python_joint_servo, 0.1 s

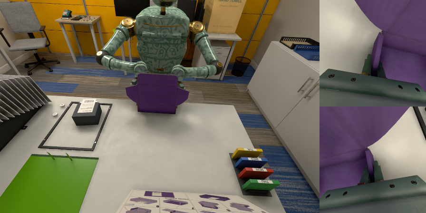R joints 76 30 -79 105 66 -100 104, 582 -108 799, 54 -1 -84, 0 -100 1, 9. L joints 67 31 -71 107 65 -104 101, 567 117 783, 50 0 -86, 1 -100 1, 9. Torso joints 222. Base. Camera 1256 37 1409, -73 -2 -68, -6 100 4
right.servo_j([1.325, 0.521, -1.384, 1.831, 1.152, -1.749, 1.819])
right.gripper.move(0.009)
left.servo_j([1.171, 0.535, -1.236, 1.864, 1.132, -1.809, 1.763])
left.gripper.move(0.009)
torso.move(0.222)
base.move(0.000, 0.000, 0.000)

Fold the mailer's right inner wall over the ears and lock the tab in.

right.servo_j([1.320, 0.507, -1.391, 1.812, 1.143, -1.754, 1.827])
left.servo_j([1.144, 0.540, -1.247, 1.862, 1.055, -1.749, 1.747])
left.gripper.move(0.000)
torso.move(0.221)
